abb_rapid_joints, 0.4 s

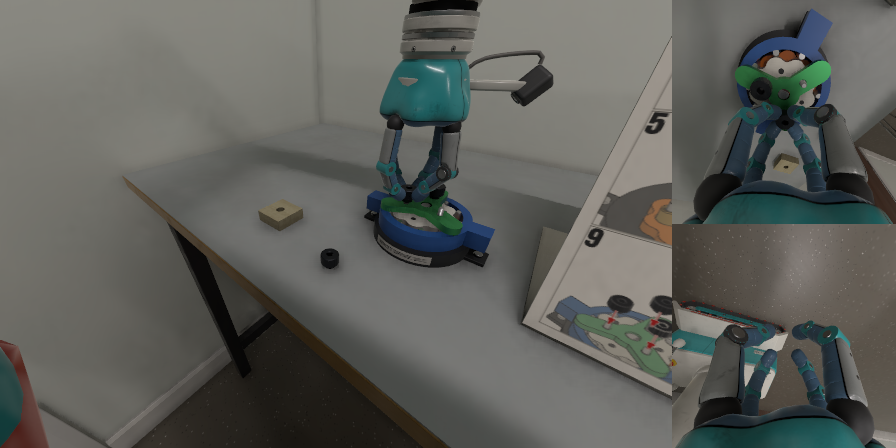R joints -12 52 -101 77 -40 -33 -25, -155 -410 452, -2 0 -100, -90 45 1, 30, tips 0 -22 123, 21 0 123, 0 22 123, -21 0 123. L joints 85 46 -80 109 -91 82 -34, 415 127 887, 0 0 -100, -41 -91 0, 14, tips 0 15 122, 13 0 123, 0 -13 123, -14 0 123. Torso joints 405. Base. Head 34 34. Camera 150 50 1015, 68 47 -57, 56 -83 0
T_ROB_R: MoveAbsJ [-11.7,51.7,-100.9,76.8,-40.3,-33.5,-24.7], vmax, fine, tool0;
T_ROB_R: g_MoveTo 30.0;
T_ROB_R: Set_thumb [0.0,-21.9,123.3];
T_ROB_R: Set_index [21.1,0.0,122.9];
T_ROB_R: Set_middle [0.0,21.5,123.0];
T_ROB_R: Set_ring [-21.1,0.0,122.9];
T_ROB_L: MoveAbsJ [84.6,45.7,-79.6,108.7,-91.1,81.6,-34.1], vmax, fine, tool0;
T_ROB_L: g_MoveTo 14.1;
T_ROB_L: Set_thumb [0.0,14.5,122.3];
T_ROB_L: Set_index [13.0,0.0,123.4];
T_ROB_L: Set_middle [0.0,-12.9,123.3];
T_ROB_L: Set_ring [-14.1,0.0,122.9];
Set_torso [405.1];
Set_base [0.0,0.0,0.0];
Set_head [34.4,34.4];

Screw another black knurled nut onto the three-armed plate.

T_ROB_R: MoveAbsJ [-11.7,51.6,-100.9,76.6,-40.3,-33.4,-24.6], vmax, fine, tool0;
T_ROB_R: Set_thumb [0.0,-22.0,123.3];
T_ROB_R: Set_index [21.4,0.0,123.3];
T_ROB_R: Set_middle [0.0,21.4,123.7];
T_ROB_R: Set_ring [-21.4,0.0,123.3];
T_ROB_L: MoveAbsJ [84.5,45.7,-79.7,108.6,-91.3,81.5,-89.4], vmax, fine, tool0;
T_ROB_L: g_MoveTo 0.4;
T_ROB_L: Set_thumb [0.0,3.7,116.4];
T_ROB_L: Set_index [-6.9,0.0,112.1];
T_ROB_L: Set_middle [0.0,6.0,112.3];
T_ROB_L: Set_ring [3.9,0.0,112.9];
Set_head [34.3,34.4];
